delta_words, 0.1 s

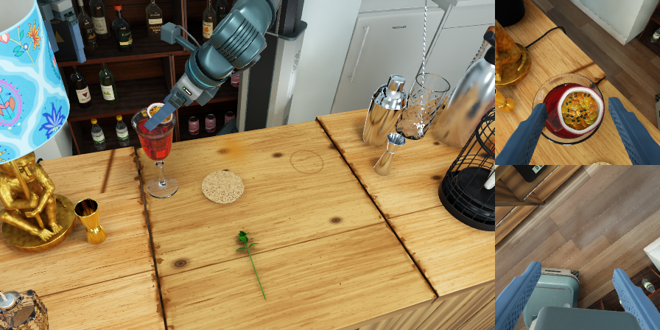R -416 524 875, 0 100 0, -89 0 46, 80. L -135 472 593, -59 78 21, 31 -3 95, 68. Camera 1688, 5 72 70, 100 -7 0

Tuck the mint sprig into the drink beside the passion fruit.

R right 0 tipaway 0 L right 1 up 1 tipaway 0 open 2
